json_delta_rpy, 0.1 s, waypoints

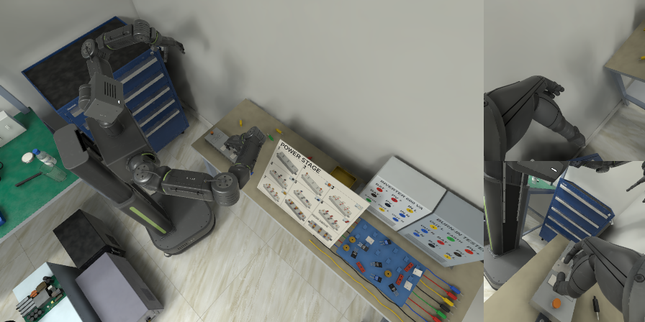R 432 -193 114, -23 -1 -97, -31 95 7, 10, tips 14 23 90, 15 55 92, 6 37 54, -9 36 48, -18 35 44. L 448 331 312, 0 0 -100, -100 0 0, 81, tips 13 10 103, 18 -89 104, 3 -90 105, -11 -90 102, -24 -88 86. Base. Camera 179 -791 1211, 21 42 -88, 83 -55 -7

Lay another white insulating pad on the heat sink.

{"right": {"position": {"x": 21.0, "y": 10.6, "z": -8.4}, "rotation": {"roll": -0.3, "pitch": -0.6, "yaw": -3.5}, "grip": 0.00, "thumb": {"thumb_x": 0.8, "thumb_y": 3.5, "thumb_z": -1.9}, "index": {"index_x": 0.9, "index_y": -5.9, "index_z": -2.5}, "middle": {"middle_x": 0.0, "middle_y": 0.0, "middle_z": -0.1}, "ring": {"ring_x": -0.2, "ring_y": 0.2, "ring_z": -0.2}, "little": {"little_x": 0.5, "little_y": -0.4, "little_z": 0.3}}, "left": {"position": {"x": -0.7, "y": -0.5, "z": 0.3}}, "base": {"forward": 0.0, "left": 0.4, "turn_left": 0.0}}
